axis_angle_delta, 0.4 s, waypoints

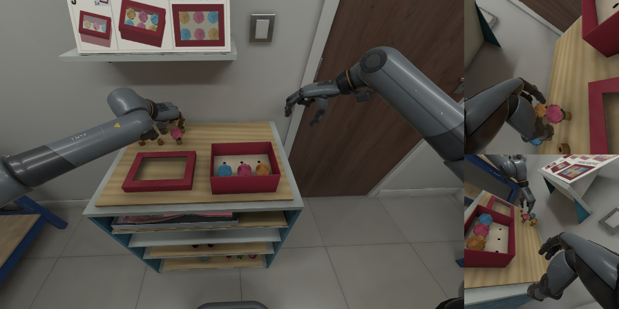R 620 -244 201, 9 15 -99, 53 83 17, 66, tips 17 5 123, 27 88 125, 6 88 125, -13 40 66. L 686 209 123, 38 22 -90, -70 71 -12, 29, tips 17 -15 124, 26 -77 125, 6 -44 75, -13 -40 66. Base. Head -2 45. Camera 131 -2 522, 71 -2 -71, -3 -100 0

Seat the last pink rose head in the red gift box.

right position: 0.0 0.0 0.0; rotation: 0.78 0.60 0.16 0.1; gripper: 6.5; thumb: 0.0 0.0 0.0; index: 0.0 0.0 0.0; middle: 0.0 0.0 0.0; ring: 0.0 0.0 -0.1
left position: 2.0 -0.1 -0.9; rotation: 0.29 -0.96 -0.03 0.4; gripper: 2.8; thumb: 0.0 0.0 0.0; index: 0.0 0.0 0.0; middle: 0.0 0.0 -0.1; ring: 0.0 0.0 0.0
base: 0.0 0.0 0.0
